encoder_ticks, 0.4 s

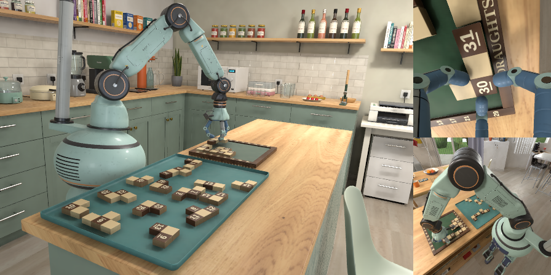R joints 37 32 109 5 34 -85, 362 -290 891, -2 -1 -100, 71 70 -2, 36, tips 0 -28 134, 22 12 133, -22 12 133. Torso joints 291. Base. Camera -940 -890 1245, 87 44 -24, 46 -89 5
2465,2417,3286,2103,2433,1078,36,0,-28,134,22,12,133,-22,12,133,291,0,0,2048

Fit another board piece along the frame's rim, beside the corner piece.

2464,2429,3286,2105,2421,1077,21,0,-23,131,17,9,130,-18,8,131,291,0,0,2048
